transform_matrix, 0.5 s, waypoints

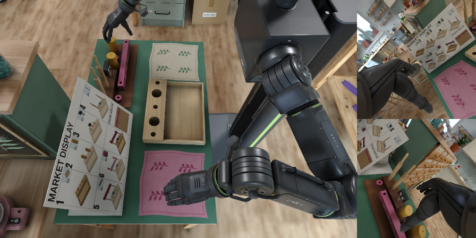R 567 -179 992, 4 0 -100, 91 42 3, 81, tips 13 -10 103, 18 89 104, 3 90 105, -11 90 102, -24 88 86. L 343 453 1085, 0 0 -100, -100 0 0, 81, tips 13 10 103, 18 -89 104, 3 -90 105, -11 -90 102, -24 -88 86. Base. Camera 397 559 1644, -6 -47 -88, -100 6 4
right matrix: -0.422 0.906 0.035 0.567 0.906 0.423 -0.002 -0.179 -0.017 0.031 -0.999 0.992; gripper: 0.081; thumb: 0.013 -0.010 0.103; index: 0.018 0.089 0.104; middle: 0.003 0.090 0.105; ring: -0.011 0.090 0.102; little: -0.024 0.088 0.086
left matrix: -0.001 -1.000 -0.002 0.343 -1.000 0.001 -0.002 0.453 0.002 0.002 -1.000 1.085; gripper: 0.081; thumb: 0.013 0.010 0.103; index: 0.018 -0.089 0.104; middle: 0.003 -0.090 0.105; ring: -0.011 -0.090 0.102; little: -0.024 -0.088 0.086
base: 0.000 0.000 0.000

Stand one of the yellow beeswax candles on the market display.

right matrix: -0.389 0.921 -0.003 0.561 0.921 0.389 -0.005 -0.184 -0.004 -0.005 -1.000 0.990
left matrix: -0.001 -1.000 -0.002 0.344 -1.000 0.001 -0.003 0.453 0.003 0.002 -1.000 1.085
